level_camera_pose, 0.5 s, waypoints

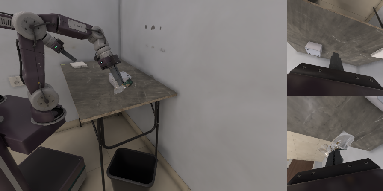R -99 308 681, 50 83 -25, 39 4 92, 2. L -433 265 914, 56 72 41, -60 1 80, 0. Camera 1184, 3 48 88, 100 -6 0
R475577420550583475539504592002 L392566479556572541440501580000

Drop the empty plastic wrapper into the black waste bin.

R501584398536591479538506592002 L392566479556572541440500580000
